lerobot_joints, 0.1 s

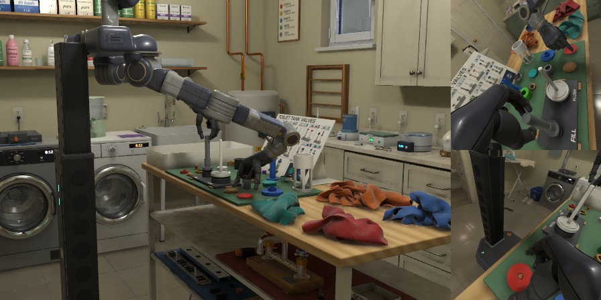R joints 43 67 -97 41 108 -102 -102, 418 -316 62, -40 -14 -91, -33 94 0, 54, tips 15 -2 125, 16 91 128, 6 44 74, -9 40 66, -21 39 59. L joints 42 86 -100 111 66 -48 27, 440 45 198, 0 1 -100, -65 76 1, 26, tips 15 -27 124, 24 -67 125, 7 -67 125, -10 -41 65, -22 -39 59. Torso joints 704. Base. Camera -468 -1840 451, 46 87 -15, 88 -47 0
{"right_j1.pos": 43.4, "right_j2.pos": 67.4, "right_j3.pos": -97.2, "right_j4.pos": 41.4, "right_j5.pos": 108.1, "right_j6.pos": -101.9, "right_j7.pos": -102.1, "right_grip.pos": 56, "right_thumb_x.pos": 15.1, "right_thumb_y.pos": -1.8, "right_thumb_z.pos": 124.7, "right_index_x.pos": 15.6, "right_index_y.pos": 90.8, "right_index_z.pos": 127.7, "right_middle_x.pos": 6.4, "right_middle_y.pos": 43.7, "right_middle_z.pos": 74.1, "right_ring_x.pos": -9.5, "right_ring_y.pos": 40.2, "right_ring_z.pos": 65.6, "right_little_x.pos": -21.3, "right_little_y.pos": 39.3, "right_little_z.pos": 59.3, "left_j1.pos": 42.1, "left_j2.pos": 86.0, "left_j3.pos": -100.5, "left_j4.pos": 110.7, "left_j5.pos": 66.3, "left_j6.pos": -47.9, "left_j7.pos": 27.3, "left_grip.pos": 27, "left_thumb_x.pos": 14.8, "left_thumb_y.pos": -26.5, "left_thumb_z.pos": 124.3, "left_index_x.pos": 23.9, "left_index_y.pos": -67.1, "left_index_z.pos": 125.3, "left_middle_x.pos": 6.6, "left_middle_y.pos": -67.0, "left_middle_z.pos": 124.9, "left_ring_x.pos": -10.1, "left_ring_y.pos": -40.8, "left_ring_z.pos": 65.3, "left_little_x.pos": -21.7, "left_little_y.pos": -39.3, "left_little_z.pos": 59.3, "t1.pos": 704.3, "forward.pos": 0.0, "left.pos": 0.0, "turn_left.pos": 0.0}

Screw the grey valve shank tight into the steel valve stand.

{"right_j1.pos": 43.4, "right_j2.pos": 67.4, "right_j3.pos": -97.2, "right_j4.pos": 41.4, "right_j5.pos": 108.1, "right_j6.pos": -101.9, "right_j7.pos": -102.2, "right_grip.pos": 57, "right_thumb_x.pos": 15.1, "right_thumb_y.pos": -2.1, "right_thumb_z.pos": 124.6, "right_index_x.pos": 15.5, "right_index_y.pos": 95.4, "right_index_z.pos": 125.5, "right_middle_x.pos": 6.3, "right_middle_y.pos": 43.7, "right_middle_z.pos": 73.8, "right_ring_x.pos": -9.5, "right_ring_y.pos": 40.2, "right_ring_z.pos": 65.6, "right_little_x.pos": -21.0, "right_little_y.pos": 39.4, "right_little_z.pos": 59.0, "left_j1.pos": 38.0, "left_j2.pos": 82.7, "left_j3.pos": -99.3, "left_j4.pos": 115.0, "left_j5.pos": 48.3, "left_j6.pos": -62.4, "left_j7.pos": 58.3, "left_grip.pos": 26, "left_thumb_x.pos": 14.7, "left_thumb_y.pos": -26.6, "left_thumb_z.pos": 124.3, "left_index_x.pos": 23.9, "left_index_y.pos": -66.7, "left_index_z.pos": 125.3, "left_middle_x.pos": 6.6, "left_middle_y.pos": -67.0, "left_middle_z.pos": 124.9, "left_ring_x.pos": -10.1, "left_ring_y.pos": -40.0, "left_ring_z.pos": 65.5, "left_little_x.pos": -21.5, "left_little_y.pos": -39.6, "left_little_z.pos": 59.2, "t1.pos": 704.3, "forward.pos": 0.1, "left.pos": 0.0, "turn_left.pos": 0.0}
